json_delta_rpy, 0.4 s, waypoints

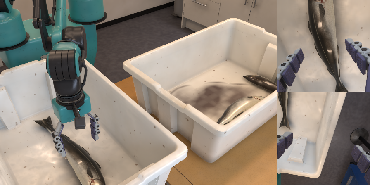R 420 -381 252, 0 0 -100, 0 -100 0, 116. L 591 -191 102, 0 0 -100, -3 -100 0, 88. Camera 1125 -401 700, -62 49 -61, 62 78 0

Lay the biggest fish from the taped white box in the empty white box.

{"right": {"position": {"x": -0.1, "y": -0.1, "z": 0.1}, "rotation": {"roll": -0.1, "pitch": -0.1, "yaw": 0.0}}, "left": {"position": {"x": -19.8, "y": 12.6, "z": 110.6}, "rotation": {"roll": -0.1, "pitch": -0.1, "yaw": 0.0}}}
